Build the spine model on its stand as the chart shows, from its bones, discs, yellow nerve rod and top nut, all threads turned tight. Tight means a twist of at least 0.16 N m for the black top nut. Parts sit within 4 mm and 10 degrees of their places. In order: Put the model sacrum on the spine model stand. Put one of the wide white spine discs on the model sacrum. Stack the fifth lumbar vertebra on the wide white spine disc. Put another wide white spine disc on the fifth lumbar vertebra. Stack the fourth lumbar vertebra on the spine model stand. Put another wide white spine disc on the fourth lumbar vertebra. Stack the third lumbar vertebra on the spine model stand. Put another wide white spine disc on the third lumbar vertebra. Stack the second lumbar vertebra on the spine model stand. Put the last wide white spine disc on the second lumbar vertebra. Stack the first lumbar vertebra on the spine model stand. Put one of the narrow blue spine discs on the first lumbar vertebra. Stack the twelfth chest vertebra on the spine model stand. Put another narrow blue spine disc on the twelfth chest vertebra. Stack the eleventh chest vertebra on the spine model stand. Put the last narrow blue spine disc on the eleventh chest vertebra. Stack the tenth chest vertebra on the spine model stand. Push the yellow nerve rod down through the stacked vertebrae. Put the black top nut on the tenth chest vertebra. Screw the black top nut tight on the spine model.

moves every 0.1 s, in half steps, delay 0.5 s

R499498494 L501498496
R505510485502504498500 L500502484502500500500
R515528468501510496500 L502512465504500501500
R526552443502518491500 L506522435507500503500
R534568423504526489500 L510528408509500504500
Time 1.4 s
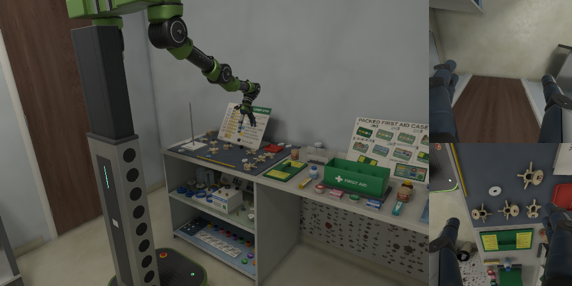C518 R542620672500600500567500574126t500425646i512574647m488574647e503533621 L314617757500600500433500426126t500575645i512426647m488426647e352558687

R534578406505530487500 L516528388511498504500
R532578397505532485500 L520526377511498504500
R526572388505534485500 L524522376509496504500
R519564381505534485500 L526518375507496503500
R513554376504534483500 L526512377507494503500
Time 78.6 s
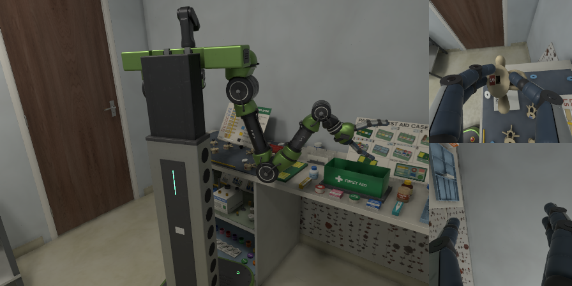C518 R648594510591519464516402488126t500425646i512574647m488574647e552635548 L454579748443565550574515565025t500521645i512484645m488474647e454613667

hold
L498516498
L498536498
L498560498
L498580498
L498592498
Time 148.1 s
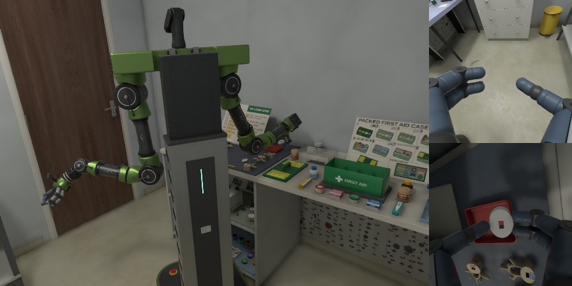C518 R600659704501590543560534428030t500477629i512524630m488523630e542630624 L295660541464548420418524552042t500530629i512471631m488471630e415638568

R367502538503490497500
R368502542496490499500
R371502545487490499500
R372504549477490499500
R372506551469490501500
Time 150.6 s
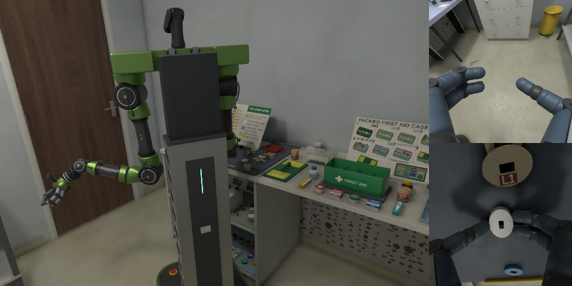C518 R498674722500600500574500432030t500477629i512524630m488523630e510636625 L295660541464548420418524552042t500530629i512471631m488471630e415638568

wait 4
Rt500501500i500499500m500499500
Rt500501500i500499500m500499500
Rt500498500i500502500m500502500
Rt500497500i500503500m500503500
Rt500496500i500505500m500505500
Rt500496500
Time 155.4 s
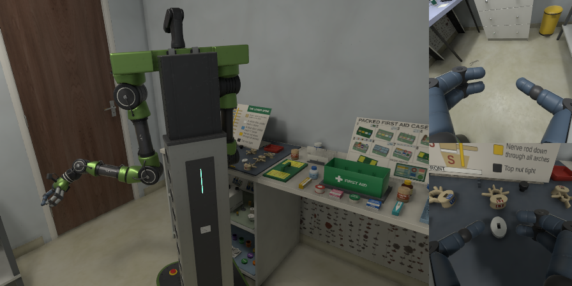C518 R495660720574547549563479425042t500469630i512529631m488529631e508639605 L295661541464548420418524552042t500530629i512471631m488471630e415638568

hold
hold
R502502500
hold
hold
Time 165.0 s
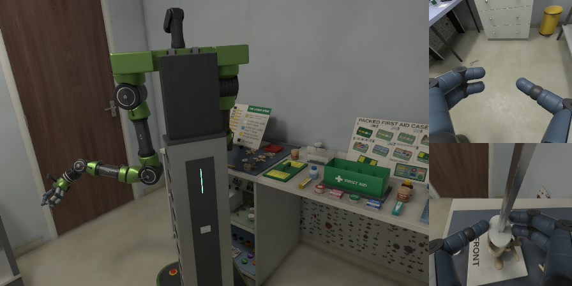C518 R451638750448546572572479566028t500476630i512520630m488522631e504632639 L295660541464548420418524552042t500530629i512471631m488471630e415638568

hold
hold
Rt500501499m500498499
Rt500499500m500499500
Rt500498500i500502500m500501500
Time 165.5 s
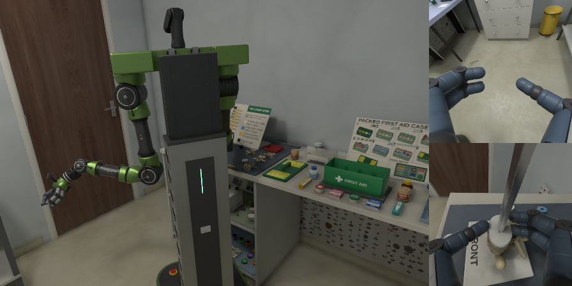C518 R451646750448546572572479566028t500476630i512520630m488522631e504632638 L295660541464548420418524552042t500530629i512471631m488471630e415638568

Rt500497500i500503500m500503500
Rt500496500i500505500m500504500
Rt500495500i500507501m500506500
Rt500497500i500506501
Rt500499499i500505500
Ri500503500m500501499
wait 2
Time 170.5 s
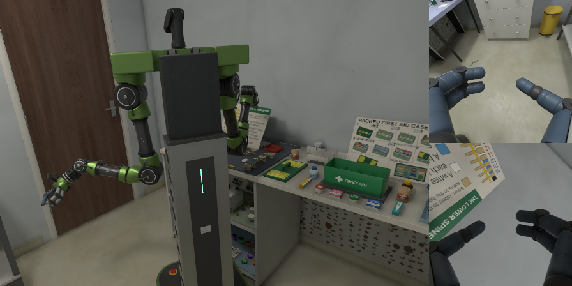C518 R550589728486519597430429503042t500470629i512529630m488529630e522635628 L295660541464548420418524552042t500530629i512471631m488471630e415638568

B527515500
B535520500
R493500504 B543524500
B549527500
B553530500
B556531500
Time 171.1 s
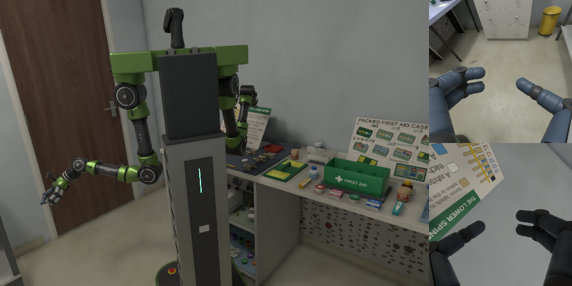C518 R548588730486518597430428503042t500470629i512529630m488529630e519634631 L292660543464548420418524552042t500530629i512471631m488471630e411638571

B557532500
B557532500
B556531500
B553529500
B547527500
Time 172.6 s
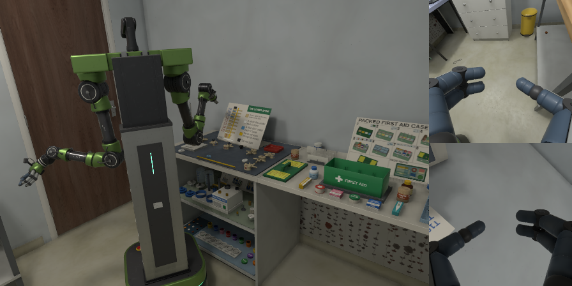C518 R485589787486519597430429504042t500470629i512529630m488529630e458635687 L230661600464548420418524552042t500530629i512471631m488471630e351638627

hold
hold
hold
hold
hold
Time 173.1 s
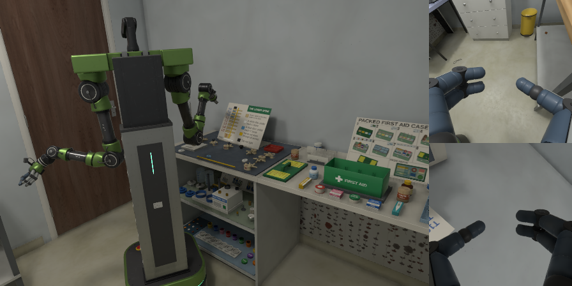C518 R486589787486518597430428503042t500470629i512529630m488529630e458635687 L231660600464548420418524552042t500530629i512471631m488471630e350638627

hold
R518514482492498500500t500493505i500507505m500507505
R539532465484498500500t500492507i500508507m500508507
R562552447473496498500
R574566436467494497500
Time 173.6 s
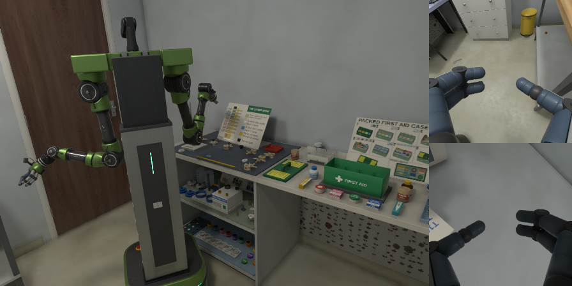C518 R485589787486519597430429503042t500470629i512529630m488529630e457635688 L231660600464548420418524552042t500530629i512471631m488471630e350638627

R579574431464494496500m500501501
R583576430462494496500
R583578430462494496500
R583578430464494496500
R582580428464494496500
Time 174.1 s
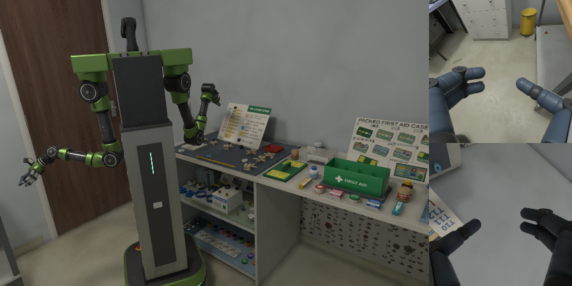C518 R492595782484528595430430509057t500462636i512537637m488537637e459635686 L230660600464548420418524552042t500530629i512471631m488471630e350638627

R580580429464494496500
R580578427466494495500
R580578425467494497500
R581576423467494499500
R581572421465494500500
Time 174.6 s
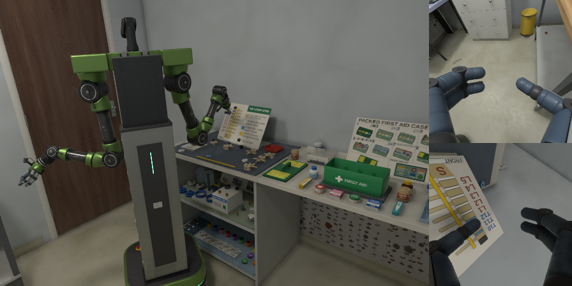C518 R507610769481550585427435522058t500462636i512537637m488537637e465634683 L230660600464548420418524552042t500530629i512471631m488471630e350638627

R580568419466494502500
R579566415466492502500
R578562411466492503500
R580558408464492506500
R579554405465492508500
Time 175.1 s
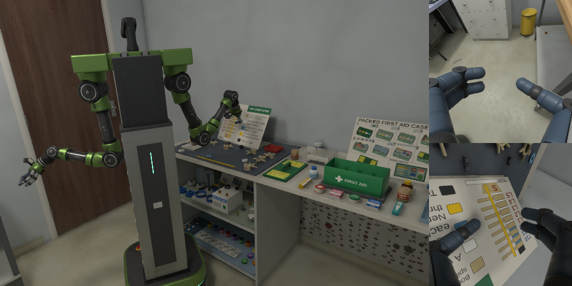C518 R525629751478571567425444534058t500462636i512537637m488537637e469634681 L231660600464548420418524552042t500530629i512471631m488471630e350638627

R577552403463492508500
R576548401461494511500
R574544400458494513500
R570538398456496516500
R562534400456496516500
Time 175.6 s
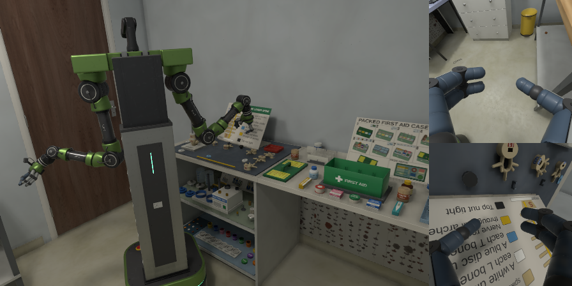C518 R540642735473583549424450542058t500462636i512537637m488537637e477631680 L231660600464548420418524552042t500530629i512471631m488471630e350638627

R553526406454496516500
R546520412454496516500
R539512418455496518500
R534508423455496518500
R529500426455496518500
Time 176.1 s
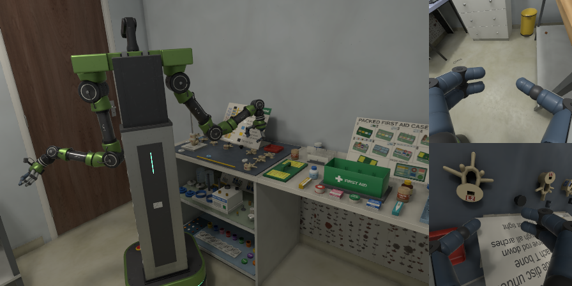C518 R557653712461590520427457553058t500462636i512537637m488537637e489626680 L231660600464548420418524552042t500530629i512471631m488471630e350638627

R523496429455494518500
R518490433455494518500
R512488436455494518500
R509486441455494518500
R506486443457492518500
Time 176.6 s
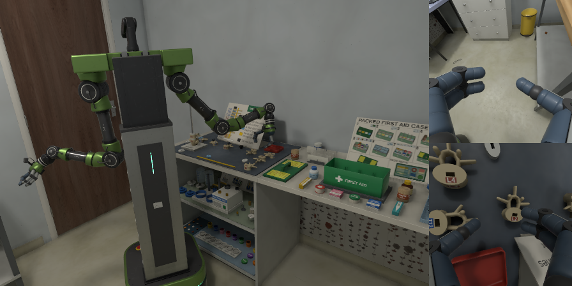C518 R566657693449585490431465563058t500462636i512537637m488537637e501618682 L231660600464548420418524552042t500530629i512471631m488471630e350638627

R497498448463492517500
R490510455470494513500
R489512470481496508500
R494508483
R496502493
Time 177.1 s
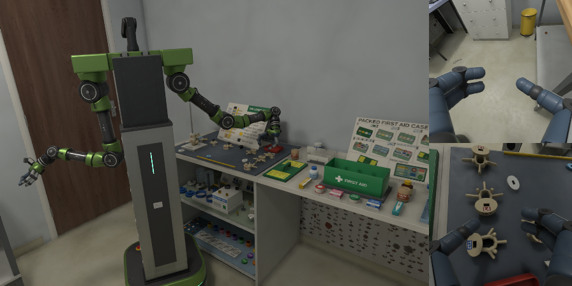C518 R569655679438569463432477570058t500462636i512537637m488537637e509610684 L231660600464548420418524552042t500530629i512471631m488471630e350638627

hold
hold
hold
hold
hold
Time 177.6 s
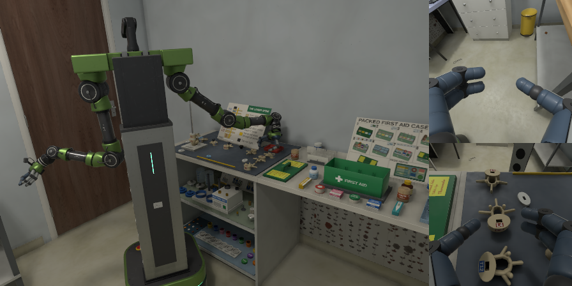C518 R568656672435557450431483571058t500462636i512537637m488537637e512607685 L231660600464548420418524552042t500530629i512471631m488471630e350638627

hold
R498498498
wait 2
R490516492
R482534485
R475550479
R474554477
R477548479
R480540484
R485530487
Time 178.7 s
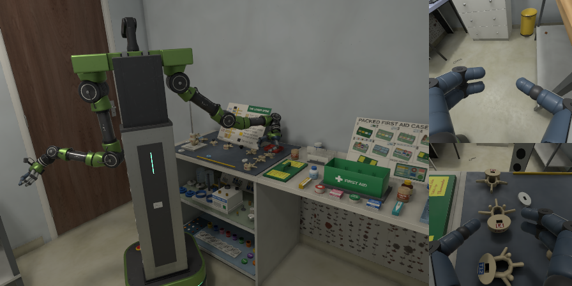C518 R567657671435557450431484571058t500462636i512537637m488537637e511608685 L231660600464548420418524552042t500530629i512471631m488471630e350638627

R488520492
R492510493
hold
hold
hold
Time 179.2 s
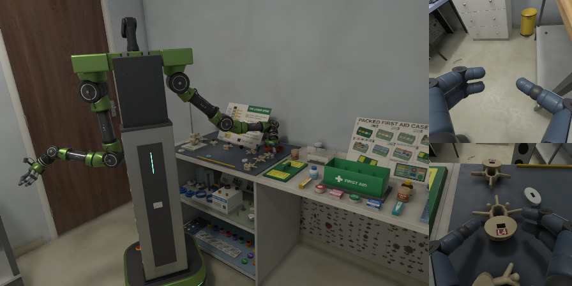C518 R563667667435557450431483571058t500462636i512537637m488537637e507612682 L231660600464548420418524552042t500530629i512471631m488471630e350638627

Rt500504494i500496494m500496494
Rt500512493i500488493m500488493
Rt500509496i500493497m500492497
Rt500501499i500499500m500499500
Rt500501500i500501501m500499500
Rt500503499i500500499m500497499
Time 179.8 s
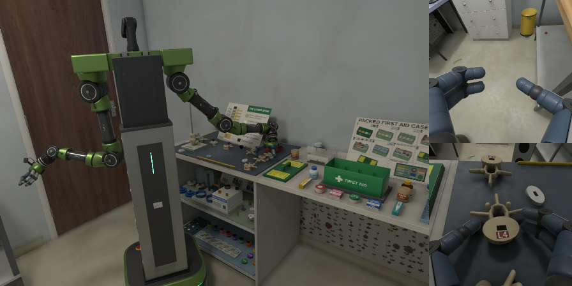C518 R562669666435557450431483571058t500462636i512537637m488537637e506613682 L231660600464548420418524552042t500530629i512471631m488471630e350638627

hold
Ri500499499m500497499
Rt500507496i500495497m500492496
hold
hold
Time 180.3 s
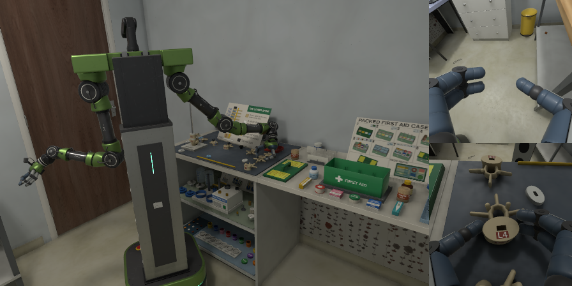C518 R562669666435557450431483571045t500469631i512530633m488531633e506613682 L231660600464548420418524552042t500530629i512471631m488471630e350638627

R500490500t500505498
R500478500t500504499
R501454504503502495500
R502436508508506490500
R503438516516510480500
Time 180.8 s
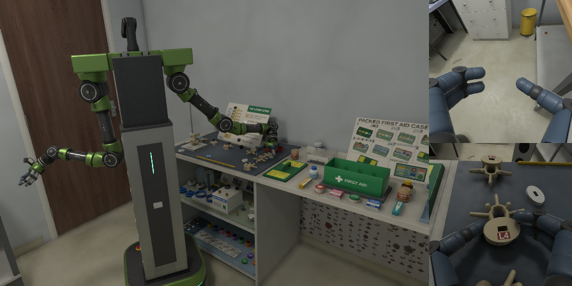C518 R562669666435557450431483571040t500472629i512525629m488531632e506613682 L231660600464548420418524552042t500530629i512471631m488471630e350638627

R507454523523514472500
R508472529528516467500
R512484534529516467500
R512488536531518466500
R513486538531518466500
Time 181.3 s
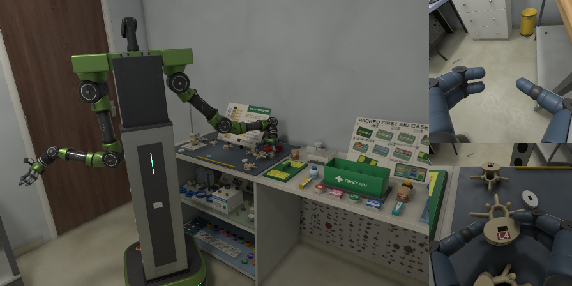C518 R563662668436561453432484571040t500471629i512524629m488531632e505615681 L231660600464548420418524552042t500530629i512471631m488471630e350638627

R511484539531518466500
R511480541531518466500
R511476541531518466500
R510474543532520468500
R510470543534520468500
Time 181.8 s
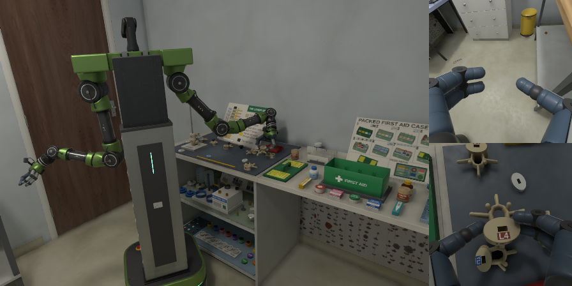C518 R565658674448580471436485575040t500471629i512524629m488531632e501619679 L231660600464548420418524552042t500530629i512471631m488471630e350638627

R508466545534520470500
R506460546534520470500
R504456546534520470500
R500454545534520470500
R496450546535522472500
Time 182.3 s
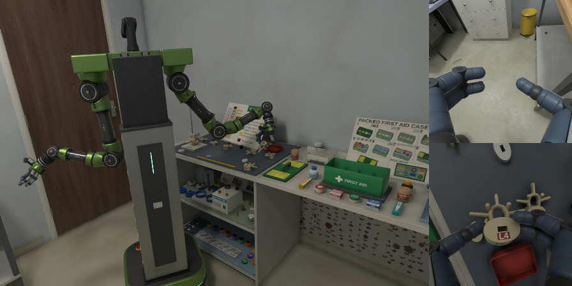C518 R568654684469595499443482580040t500471629i512524629m488531632e496622677 L231660600464548420418524552042t500530629i512471631m488471630e350638627

R494448546535522472500
R490444549535524474500
R488444548535524474500
R484442549536524476500
R482440547536526476500
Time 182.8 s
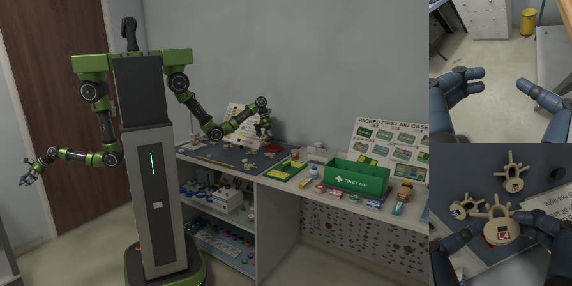C518 R570647694491597523450475583040t500471629i512524629m488531632e491625675 L231660600464548420418524552042t500530629i512471631m488471630e350638627

R480438548536526478500
R478438548536528478500
R478436548536528480500
R478436548536528480500
R478432548536528480500
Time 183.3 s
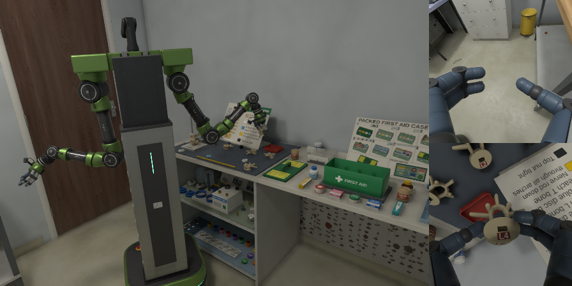C518 R569634706518586547459463583040t500471629i512524629m488531632e485629674 L231660600464548420418524552042t500530629i512471631m488471630e350638627

R477432546537526482500
R477430546537526482500
R477428546539526481500
R477426546539526481500t500504499m500491496
R477426544539524483500
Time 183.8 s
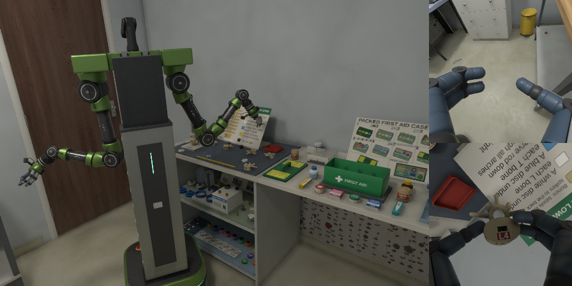C518 R566621717542567561468448579040t500471629i512524629m488531632e478632674 L231660600464548420418524552042t500530629i512471631m488471630e350638627

R477424542539522483500
R477426542541522483500
R476426540541522483500
R476426540541524483500
R478428538541522483500
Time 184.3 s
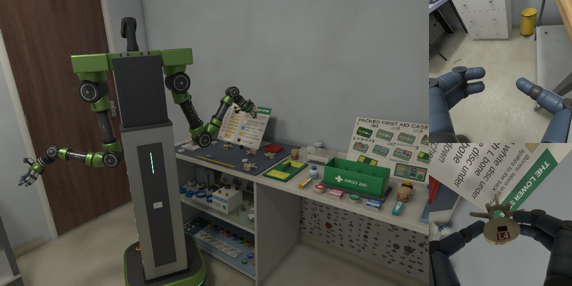C518 R562606727562543566475432569040t500471630i512524629m488531631e472634676 L231660600464548420418524552042t500530629i512471631m488471630e350638627

R479434535537520483500
R482444529531518485500
R488464519520512489500
R493482508
hold
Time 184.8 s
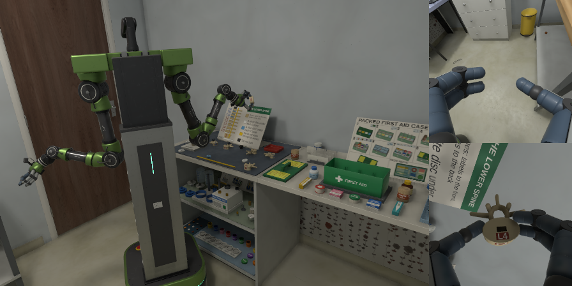C518 R558591735575518563475419553040t500470630i512524629m488530630e468634679 L231660600464548420418524552042t500530629i512471631m488471630e350638627

hold
hold
R500498498
hold
B500501496
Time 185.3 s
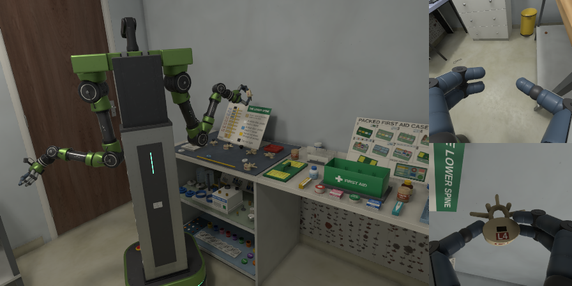C518 R555581741583499556473412539040t500470630i512524629m488530630e465635681 L230660600464548420418524552042t500530629i512471631m488471630e350638627

B499502489
B499503481
B498503474
B497504466
Rt500505498m500493498 B497506459
B497507452
B496508446
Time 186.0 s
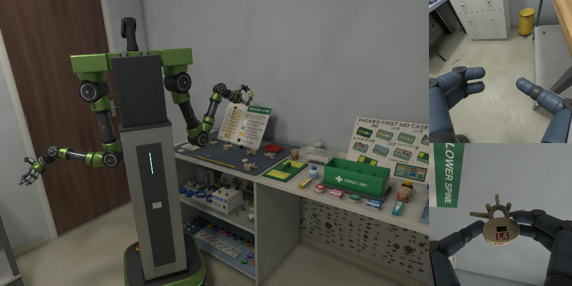C518 R557581737584499554474412540040t500470630i512524629m488530630e466635680 L230660603462548421419524553042t500530629i512471631m488471630e350638627

B496509441
B496510436
B495510431
B495511426
B495511423
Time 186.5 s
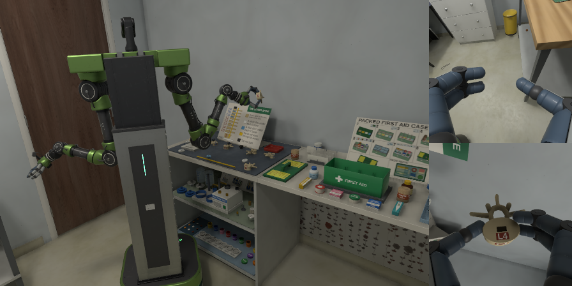C518 R569581709592499540480412543040t500470630i512524629m488530631e471635668 L226660627451548428428524565042t500530629i512471631m488471630e348638632

B495512421
B495512420
B495512418
B495512418
B495512418
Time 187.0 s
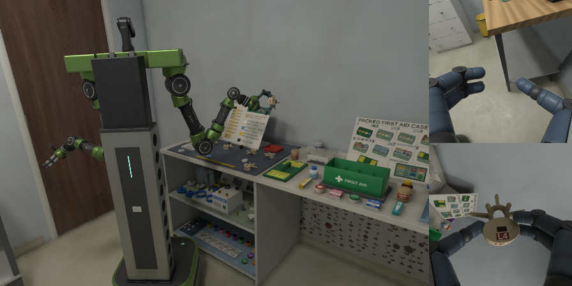C518 R580581664598499518490412547040t500470630i512524629m488530631e474635645 L226660664435548441445524580042t500530629i512471631m488471630e347638641

B495512419
B495512421
B495511425
B495510428
B495510432
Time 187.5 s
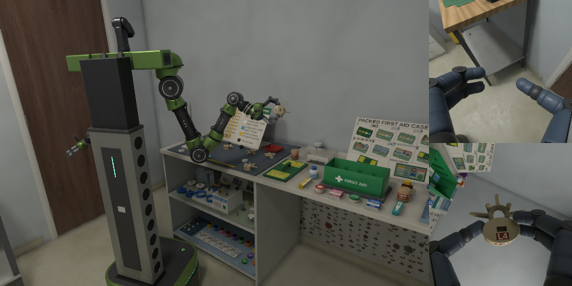C518 R575581596599499484506412547040t500470630i512524629m488530631e471635617 L242660715419548466475524594042t500530629i512471631m488471630e348638652

B496510436
B496509441
B496507447
B497506454
B498506461
